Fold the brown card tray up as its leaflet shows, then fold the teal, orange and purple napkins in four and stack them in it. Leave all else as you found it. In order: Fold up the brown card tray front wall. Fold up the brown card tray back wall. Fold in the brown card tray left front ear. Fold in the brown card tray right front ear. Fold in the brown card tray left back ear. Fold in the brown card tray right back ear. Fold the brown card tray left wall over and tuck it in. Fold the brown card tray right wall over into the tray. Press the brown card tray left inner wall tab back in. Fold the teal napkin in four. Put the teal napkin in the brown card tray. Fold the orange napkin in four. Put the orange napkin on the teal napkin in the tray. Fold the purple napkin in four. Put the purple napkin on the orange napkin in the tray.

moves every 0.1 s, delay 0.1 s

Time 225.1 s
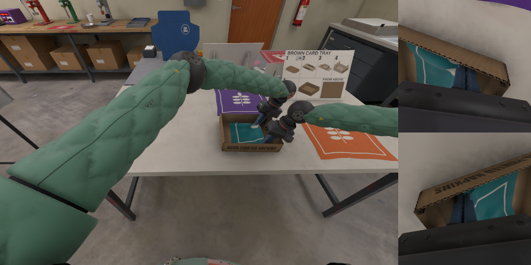C546 R577644370464593507407464503002e683553283 L578644405464593497593536497002e488549357 E500545

R499498499500500500514 L499498498500500500514
R499497499 L499497499
L498497499
R499496499500500500510 L499496499500500500508
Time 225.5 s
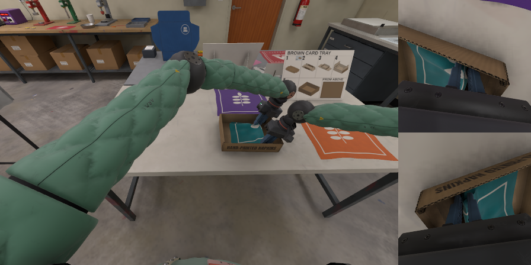C546 R577643370464593507407464503016e682553283 L578644405464593497593536497016e488549357 E500545

R502490498 L501491499
R505484497500500500506 L505484499500500500506
R506480497 L506479499
R506477498500500499506 L506477499500500498506
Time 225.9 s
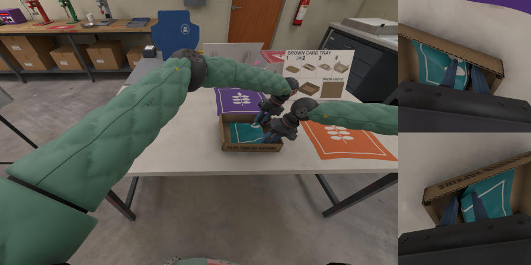C546 R579638370464593507407464503028e684552279 L580638405463593496593536497028e489547356 E500545

R503475499500500494500 L500475500500500493500
R500473500499500490506 L494473500499501488506
R498471502499500488500 L490471501499501485500
R499473502499500488500e491486519 L491472500499501485500
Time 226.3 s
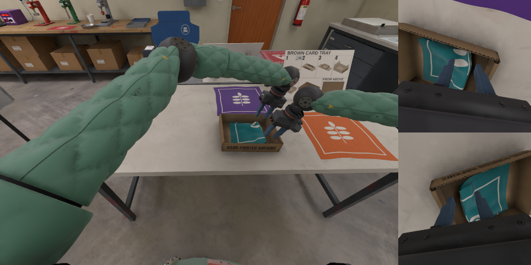C546 R580627370476597507403476504040e682548282 L579627406478598496598522496040e476539361 E500545

R500483500499500492500 L495483498
L499493498500500497500
hold
R500499499
